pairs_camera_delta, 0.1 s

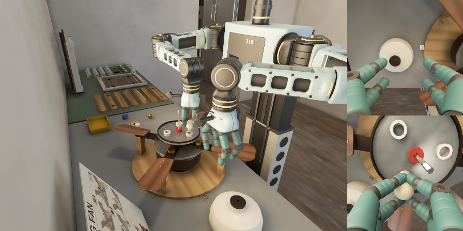R 64 30 867, 1 89 45, 18 -45 88, 0, tips 20 -3 130, 19 6 131, -19 4 128, -19 -6 129. L 127 99 620, 1 89 46, -42 -41 81, 55, tips 19 36 131, 19 -35 131, -19 -35 131, -19 36 130. Base. Camera 631, -1 -89 -46

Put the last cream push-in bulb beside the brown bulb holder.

R: position x=-1 y=-40 z=-20 rotation rx=+0.1 ry=+0.0 rz=+0.0 thumb thumb_x=-2 thumb_y=+19 thumb_z=-11 index index_x=+0 index_y=-30 index_z=-21 middle middle_x=+0 middle_y=-24 middle_z=-16 ring ring_x=+0 ring_y=+26 ring_z=-17 | L: position x=+0 y=+0 z=+0 grip=-1 thumb thumb_x=+0 thumb_y=+0 thumb_z=+0 index index_x=+0 index_y=+0 index_z=+0 middle middle_x=+0 middle_y=+0 middle_z=+0 ring ring_x=+0 ring_y=+0 ring_z=+0 | base forward=+0 left=+0 turn_left=+0.0
